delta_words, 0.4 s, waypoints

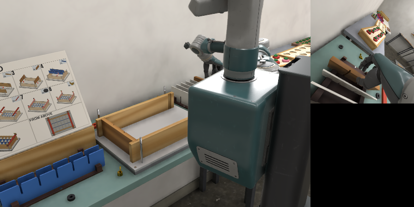R 263 582 1488, 0 100 0, 77 0 63, 25, tips 15 27 124, 24 67 125, 6 67 125, -10 40 66, -22 39 60. Base. Camera 660, -1 43 90, 100 3 0

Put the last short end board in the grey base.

R down 31 near 1 close 1t500500500i500500500r500500500l501500500 B500500500
